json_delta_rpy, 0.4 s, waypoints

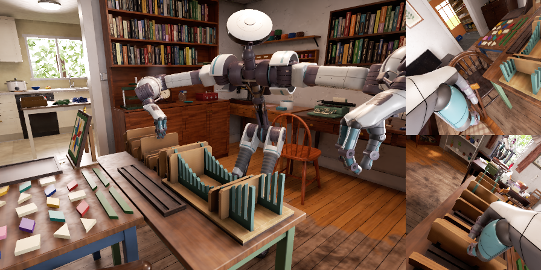R 558 -305 154, 0 -1 -100, 30 95 -1, 8, tips 20 45 154, 30 73 155, 6 73 155. L 805 615 280, 0 0 -100, -76 65 0, 17, tips 19 -40 153, 30 -78 155, 6 -78 155. Base. Camera 1430 637 487, -77 -58 -26, -59 80 -1

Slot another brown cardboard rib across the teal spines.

{"right": {"position": {"x": 10.8, "y": 34.6, "z": 71.3}, "rotation": {"roll": 0.0, "pitch": 0.0, "yaw": -0.1}, "grip": 0.00, "thumb": {"thumb_x": 2.1, "thumb_y": 15.9, "thumb_z": -5.1}, "index": {"index_x": -0.3, "index_y": -8.2, "index_z": -3.0}, "middle": {"middle_x": -0.3, "middle_y": -7.1, "middle_z": -2.8}}, "left": {"position": {"x": -0.2, "y": 0.2, "z": 0.0}, "thumb": {"thumb_x": -0.2, "thumb_y": 0.2, "thumb_z": -0.2}, "index": {"index_x": 0.0, "index_y": 0.1, "index_z": 0.0}, "middle": {"middle_x": 0.0, "middle_y": 0.1, "middle_z": 0.0}}}
